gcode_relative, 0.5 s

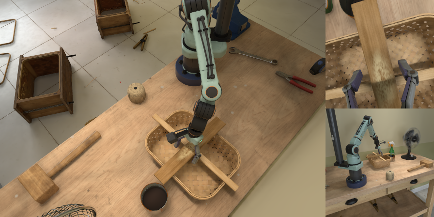R 451 -54 125, 21 -21 -95, -70 -71 0, 66. Camera 752 -95 854, -54 -4 -84, -2 100 -4

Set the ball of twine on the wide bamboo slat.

G91 G1 X-10.5 Y-16.7 Z18.3 A-0.6 B-0.6 C-3.1 S71.5
